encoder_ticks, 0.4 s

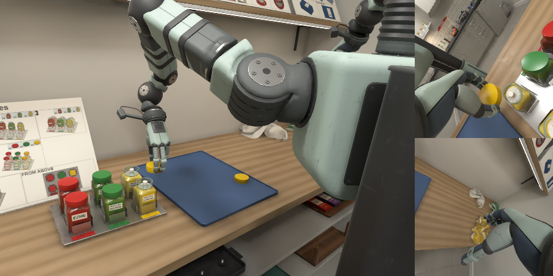R joints 153 25 62 115 66 -15 -3, 461 -102 396, 0 0 -100, 100 0 0, 81, tips 13 -10 103, 18 89 104, 3 90 105, -11 90 102. L joints 133 47 8 97 68 -54 134, 305 420 143, -1 -1 -100, 92 40 -1, 45, tips 13 -10 104, 20 -67 105, 5 -67 105, -8 -36 47. Torso joints 771. Base. Camera -428 333 485, 94 -6 -33, -4 -100 7
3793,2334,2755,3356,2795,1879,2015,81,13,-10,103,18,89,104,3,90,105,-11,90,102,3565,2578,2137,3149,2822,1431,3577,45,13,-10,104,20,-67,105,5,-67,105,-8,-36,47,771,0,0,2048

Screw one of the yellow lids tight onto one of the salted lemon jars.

3792,2334,2755,3355,2795,1879,2015,81,13,-10,103,18,89,104,3,90,105,-11,90,102,3585,2607,2127,3143,2834,1428,3603,30,14,-27,102,19,-58,104,5,-58,103,-8,-36,47,771,0,0,2048
